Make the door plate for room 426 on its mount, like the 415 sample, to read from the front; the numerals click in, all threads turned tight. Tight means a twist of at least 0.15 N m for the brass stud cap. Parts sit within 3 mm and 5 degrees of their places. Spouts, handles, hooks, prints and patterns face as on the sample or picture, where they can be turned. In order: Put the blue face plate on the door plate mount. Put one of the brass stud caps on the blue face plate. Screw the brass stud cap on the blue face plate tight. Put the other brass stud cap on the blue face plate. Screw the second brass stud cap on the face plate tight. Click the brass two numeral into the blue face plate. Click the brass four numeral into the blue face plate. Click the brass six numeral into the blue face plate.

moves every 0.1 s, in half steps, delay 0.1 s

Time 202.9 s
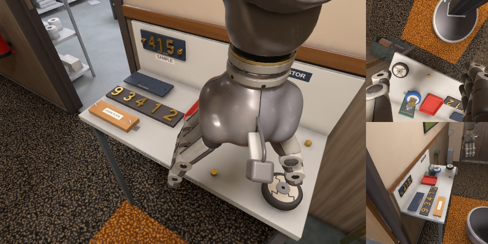C547 R517580291500600500401500517152t500408676i530590678m500590678r470590678e439482237

hold
B504500497
B516500490
B531499480
B544499472
R503502504 B552499467
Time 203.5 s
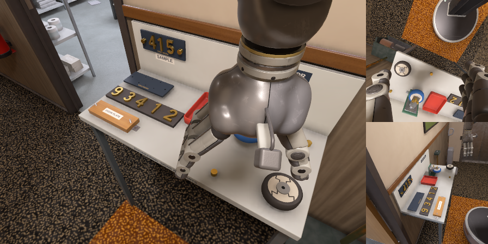C547 R521579295500600500402500521152t500408676i530590678m500590678r470590678e441482243

B557498464
B557498462
B553498467
B544499473
B532499480
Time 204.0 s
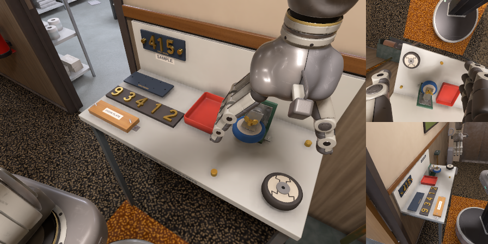C547 R538580310500600500406500533152t500408676i530590678m500590678r470590678e450482268

B517500489
R498498498
hold
hold
hold
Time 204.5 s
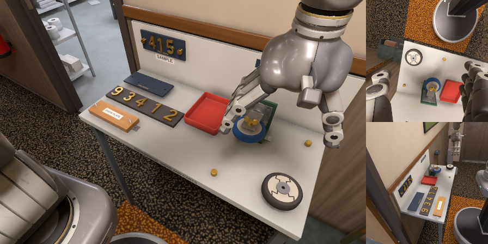C547 R541579313500600500407500536152t500408676i530590678m500590678r470590678e454482275

hold
R500500498
hold
hold
R493504509t500504500i500496500m500496500r500496500
R486508518500502500500t500512500i500488500m500488500r500488500
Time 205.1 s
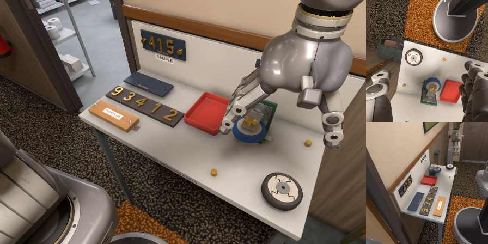C547 R541580313500600500407500536152t500408676i530590678m500590678r470590678e454482275

R474514534500506500500e486496518
R460520550500510500500t500510499i500490499m500490499r500490499
R448526565500518500500t500508499i500490499m500490499r500490499
R443530570500528500500t500507500i500489500m500489500r500489500
R441534574500536500500t500506500i500488500m500488500r500488500
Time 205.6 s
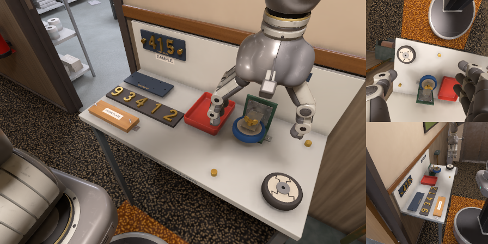C547 R532584324500600500410500544128t500422676i530574678m500574678r470574678e451481279

R440534577500538500500t500507500i500489500m500489500r500489500
R438534579500538500500t500507500i500495500m500495500r500495500
R440532577502538500500t500508499i500496500m500496500r500496500
R440532577502538500500t500509499
R440532577502538500500t500507501i500493500m500493500r500493500
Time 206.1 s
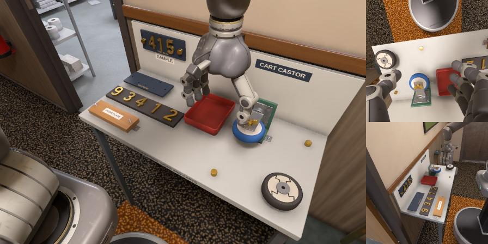C547 R516594345500600499431501572106t500432676i530561678m500561678r470561678e452482284

R440534577502538502500t500501500i500499500m500499500r500499500
R441534574502538502500t500506500i500497500m500497500r500497500e539514523
R442532576502538500500t500501499i500502500m500502500r500502500e540516529
R440532577502538500500i500502500m500502500r500502500
R438532577502540500500t500499500
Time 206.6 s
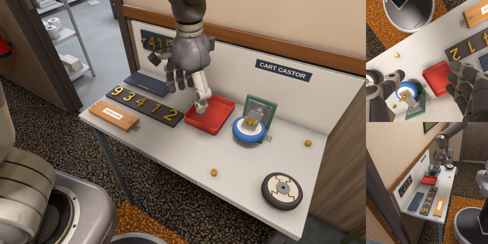C547 R500603367500600499462501592095t500439676i530557678m500557678r470557678e462485290

R440532577502540500500
R442534576502538500500
R442534576502538500500
R440532577502538500500
R438532577502538500500
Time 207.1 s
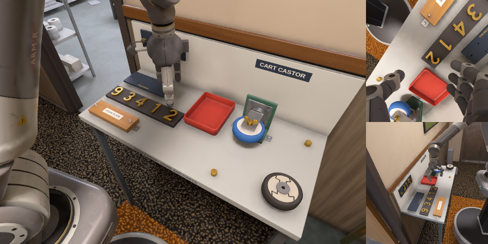C547 R484612388500600499498501600097t500438676i530559678m500559678r470559678e469491306

R440532577502538500500
R440532577502538500500
R440532577502538500500e495538569
R440534577502538500500
R441534574502534500500
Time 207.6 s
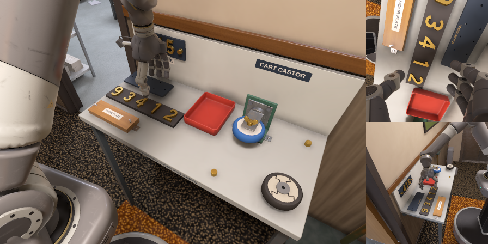C547 R467621410500600499534501594097t500438676i530559678m500559678r470559678e469500326

R441532574502528500500
R448528567502520500500
R457522556502510500500
R471516538
R483510522
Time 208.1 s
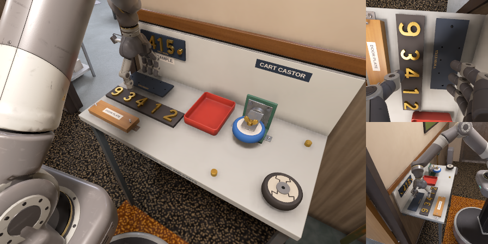C547 R453630429500600499555501584097t500438676i530559678m500559678r470559678e464512344

R493504509502500502500
hold
hold
hold
R505504507
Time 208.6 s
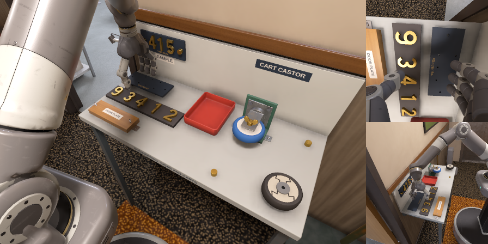C547 R451631432500600500555500584097t500438676i530559678m500559678r470559678e463514347

R510510515
R516522526
R521530536
R523538539
R523542535
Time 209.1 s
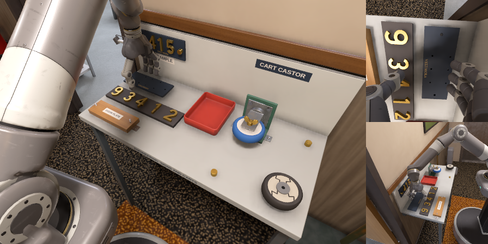C547 R454635437500600500555500584097t500438676i530559678m500559678r470559678e464520351

R515538522
R506532511
R501522504
R500516500
hold
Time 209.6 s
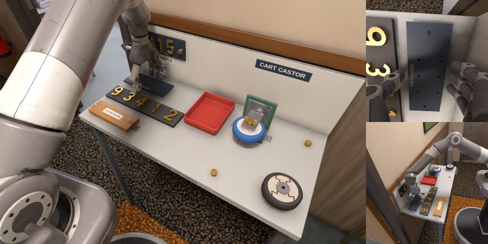C547 R457645443500600500555500584097t500438676i530559678m500559678r470559678e465528357

hold
R500500500
Rt500505500i500496500m500496500r500496500e506502499
Rt500513500i500488500m500488500r500488500
Ri500488500m500488500r500488500
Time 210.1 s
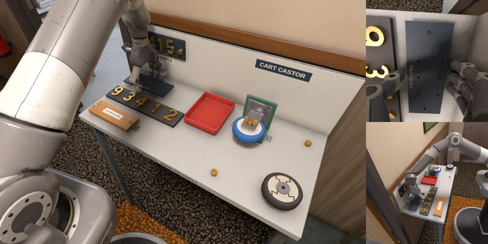C547 R458646443500600500555500584094t500440676i530557678m500557678r470557678e465529357

Ri500495500m500495500r500495500
Rt500497500i500498500m500498500r500498500
Rt500513499i500491499m500491499r500491499
Rt500529495i500482498m500482498r500482498
Rt500542490i500477497m500477497r500477497
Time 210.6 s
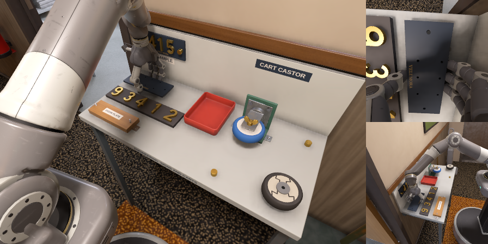C547 R457646443500600500555500584079t500446676i530549678m500549678r470549678e466529357

hold
Rt500542489i500477496m500477496r500477496
Rt500539491i500478497m500478497r500478497
Rt500537492i500479497m500479497r500479497
Rt500535492
R500498500t500534493i500480497m500480497r500480497
R500490500t500533493i500481497m500481497r500481497
R500480498t500533494
R494466489
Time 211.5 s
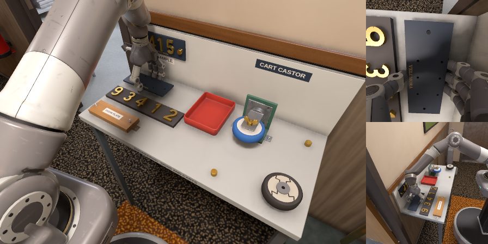C547 R457645443500600500555500584077t500447676i530548678m500548678r470548678e465529357

R487456476
R474464453
R461482433
R453496423
R453498422e491454463
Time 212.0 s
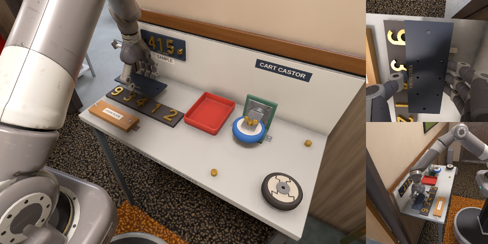C547 R450637431500600501555500584077t500447676i530548678m500548678r470548678e464517349

R453500420e491458463
R453500422e485460466
R453500422e481462466
R453500423e481466466
R458502425
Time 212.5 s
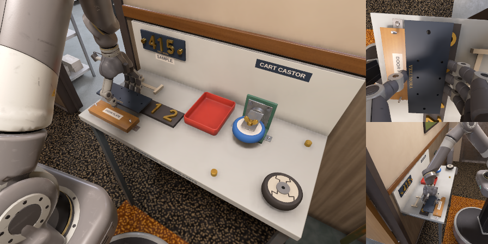C547 R437638410500600501555499584077t500447676i530548678m500548678r470548678e459505339

R461500433
R471500449
R482500470
R492500487
hold
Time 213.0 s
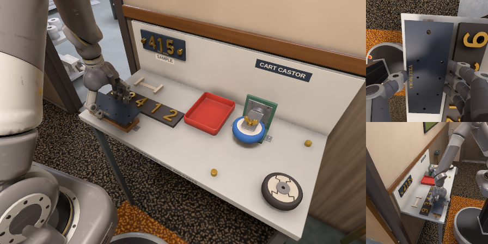C547 R428638396500600500555500584077t500447676i530548678m500548678r470548678e454498332

hold
hold
R500506502
R500514502
R500520502
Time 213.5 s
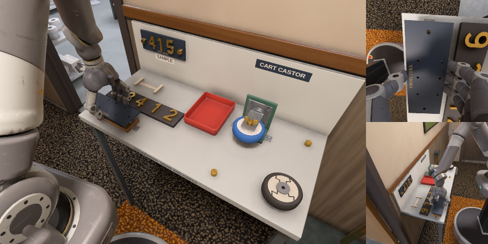C547 R428639396500600500555500584077t500447676i530548678m500548678r470548678e454499332

R502520500
R500520500
R500518500
R500510500
hold
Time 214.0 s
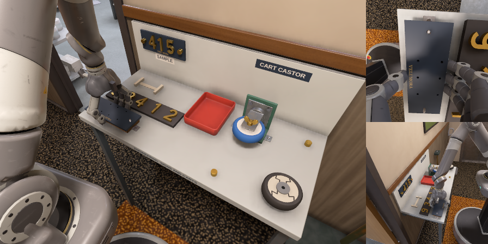C547 R428645397500600500555500584077t500447676i530548678m500548678r470548678e454501336

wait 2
Rt500525496i500486498m500486498r500486498
Rt500509500i500495500m500495500r500495500
Rt500499500i500501500m500501500r500501500
Rt500498500i500502500m500502500r500502500
Rt500497500i500503500m500503500r500503500
Rt500497500i500504500m500504500r500504500
Rt500496500i500506500m500506500r500506500
Rt500498500i500504500
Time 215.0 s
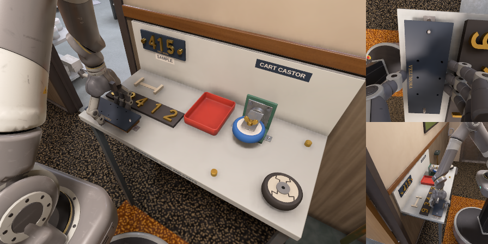C547 R428645396500600500555500584084t500443676i530551678m500551678r470551678e454501336

Rt500500501m500503500r500503500
Rt500501500i500501500m500501500r500501500
Rt500497500i500505500m500504500r500504500
R500492500t500493500i500508500m500508500r500508500
R500480500m500507500r500507500
R500464500
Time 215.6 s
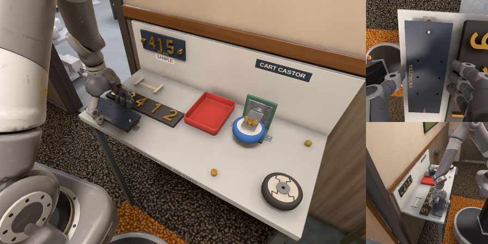C547 R428643397500600500555500584099t500438676i530560678m500560678r470560678e454501336

R502452500
R502458500
R500470498
R500486500
hold
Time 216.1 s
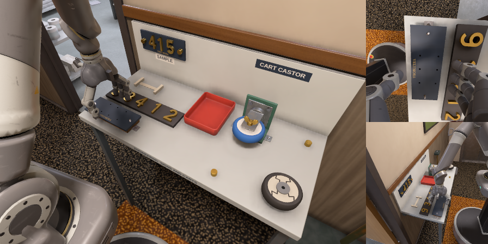C547 R428634396500600500555500584104t500435676i530562678m500563678r470563678e453496329

R500500500
hold
Ri500501500r500501500
Rt500495501i500509500m500504501r500509500
Rt500487502i500528497m500513502r500527497
Rt500478501i500544490m500522501r500544490
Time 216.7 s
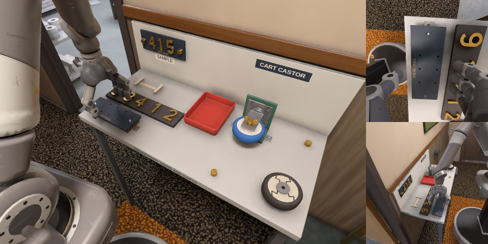C547 R428633396500600500555500584109t500433677i530568678m500565679r470568678e453496329

Rt500481500i500547483m500522499r500547483
Rt500484498i500534483r500534483
Ri500518488m500506499r500518488
Ri500508493r500508493
hold
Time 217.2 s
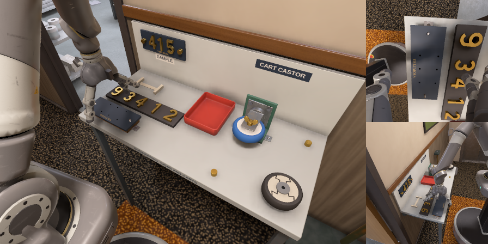C547 R428633396500600500555500584152t500409676i530622659m500590678r470623659e453496329

Rt500504500m500496500
R506500497t500512500i500502498m500488500
R511500492500502500500m500489500
R522500485500504500500t500510499m500490499
R531500478500508500500t500508499m500490499e512492482
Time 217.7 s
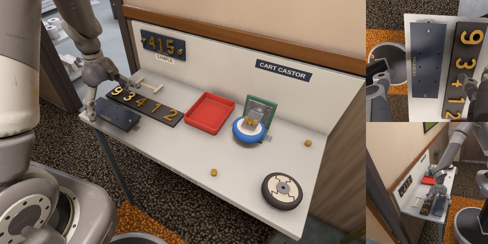C547 R430634395500600500556500583137t500418676i530622660m500579679r470621661e454496328

R540500470500518500500t500507500m500489500e513488476
R548500465500528500500t500506500m500488500
R555500460500536500500t500507500m500488500
R561500458500544500500t500507500m500488500
R565500457500548498500t500508499m500488500
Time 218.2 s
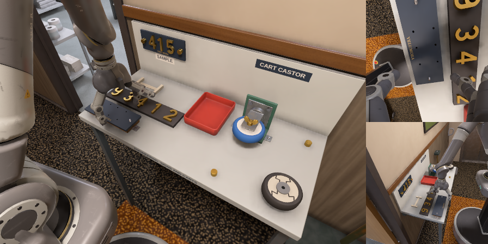C547 R443634386500600500574500567109t500429676i530622660m500561678r470621661e456492321

R565500455500548498500t500508499m500488500
R563500455500548500500t500509500m500488497
R563500455500548500500t500509500m500488491
R565500455498548500500t500510500m500487485
R563500455498548500500t500510500m500488486
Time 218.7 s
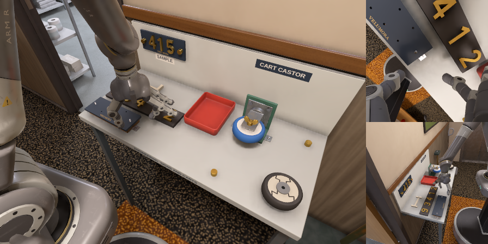C547 R460634373500600500596500526078t500440676i530622660m500542672r470621661e455488312

R563500455500548500500t500509500m500489491
R565500455500548498500t500511493m500490496
R565500455500548498500t500512489
R563500455500548500500t500512485m500494499e511498478
R565500455500548500500t500513487m500495500
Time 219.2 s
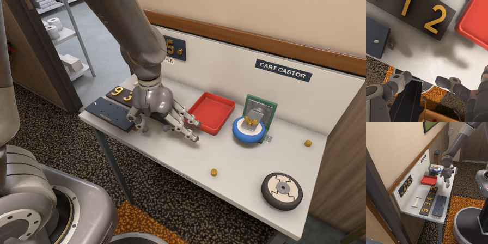C547 R477634361500600500598500480046t500457669i530622660m500526660r470621661e455486305

R565500455498548498500t500510492m500496500
R563502455498546498500t500507496
R563506457500546498500t500505499
R563508455500548500500t500505501
R563512455500548500500t500503501
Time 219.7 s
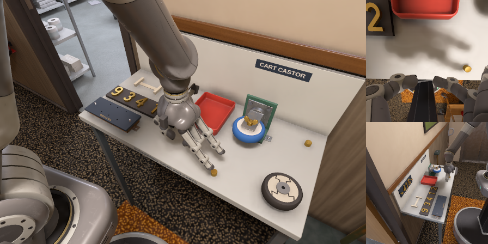C547 R495635348500600500579500438028t500470657i530622660m500522660r470621661e459486301

R561514458500548498500t500506499i500501499m500493497r500502498
R561516458500546498500t500503500i500503497m500499500r500504496
R557518460500536498500t500504498i500502498m500494497r500503497
R552516463498524498500t500502500i500505496m500503501r500503497
R542514470498514500500e529512494
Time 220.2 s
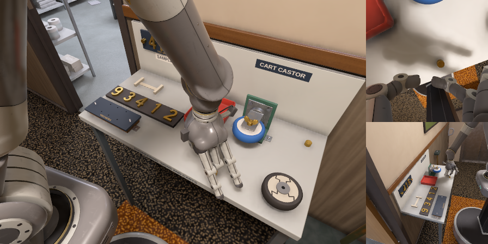C547 R511639336500600500548500412018t500476657i530620661m500517658r470619662e466488301

R533512475500506500500i500504496m500504502r500503497
R524508483r500506494
R515504490
hold
hold
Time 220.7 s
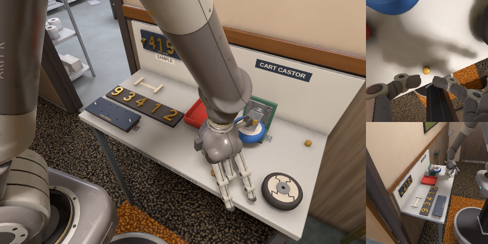C547 R518641331500600500544500410021t500476657i530625657m500521660r470619662e472491299

hold
R500508502
R501518504
R501528504
R500530502
R500524500
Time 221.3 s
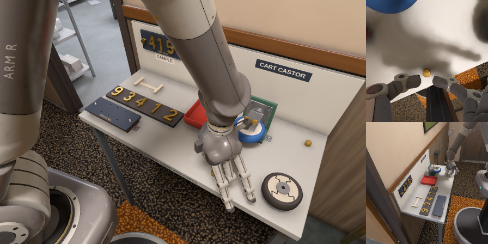C547 R518645331500600500544500410021t500476657i530625657m500521660r470619662e475492301

R500516500
R500508500
hold
hold
Rt500504500m500496500
Rt500505500m500495500
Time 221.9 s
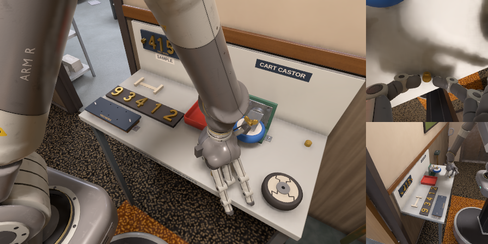C547 R518649331500600500544500410021t500476657i530625657m500521660r470619662e477494303

Rm500495500
Rt500504500m500495500
Rm500495500
Rt500499500i500499501m500498499
Rt500501499i500496504m500496497r500504497
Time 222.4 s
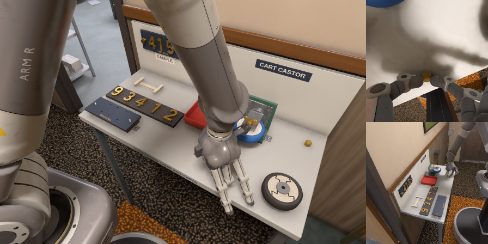C547 R518649331500600500544500410012t500481658i530625657m500516661r470619662e477494303

Rt500503497i500493506m500493495r500499500
Ri500493506r500495504
Rt500505497i500492506m500492496r500492506
Ri500492506r500492506
Ri500492506r500492505
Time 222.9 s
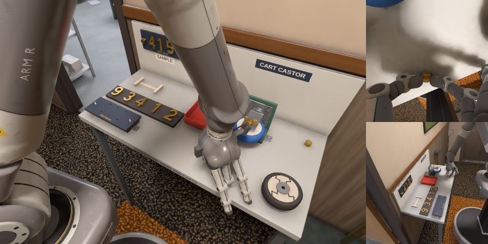C547 R518649331500600500544500410012t500480658i530616664m500515660r470614666e477494303

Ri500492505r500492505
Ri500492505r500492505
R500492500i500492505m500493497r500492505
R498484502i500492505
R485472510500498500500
